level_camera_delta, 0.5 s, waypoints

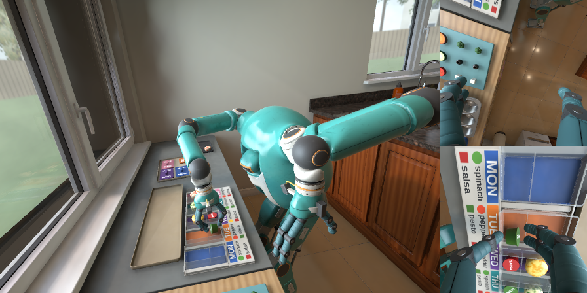R -79 541 649, 8 100 1, -97 8 -24, 34, tips 0 -26 145, 12 25 146, -12 25 146. L 173 413 405, 1 100 -1, 92 -1 40, 126, tips 0 83 141, 12 -82 142, -12 -82 142. Base. Camera 604, -3 34 94, 100 9 0

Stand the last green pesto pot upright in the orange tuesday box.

R485499512499494506499t500501499i500500500m500500500 L500500500t500500501i500499500m500499500
